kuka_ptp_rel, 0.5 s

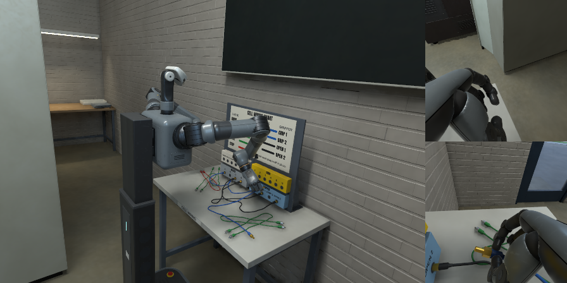R joints 93 50 -116 96 -105 85 17, 511 -248 141, 46 -15 -88, -46 -88 -9, 0, tips 17 33 108, 25 55 109, 6 45 63, -14 43 56. L joints 101 92 -124 110 -88 90 40, 373 417 224, 23 44 -87, 97 -4 24, 8, tips 17 -29 107, 25 -64 108, 6 -43 74, -13 -40 67. Torso joints 744. Base. Camera -539 -1183 807, 57 77 -27, 81 -58 6

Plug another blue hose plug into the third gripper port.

R: PTP_REL {A1 -7.25, A2 -11.56, A3 -0.63, A4 -14.19, A5 -8.72, A6 -7.89, A7 -5.69}
R: SET_thumb({thumb_x 0.9, thumb_y 4.2, thumb_z -3.0})
R: SET_index({index_x -1.0, index_y -4.0, index_z -4.0})
R: SET_ring({ring_x -0.1, ring_y 0.0, ring_z 1.1})
L: PTP_REL {A1 -0.02, A2 0.01, A3 -0.01, A4 -0.04, A5 -0.01, A6 -0.03, A7 -0.06}
L: GRIP(8.1)
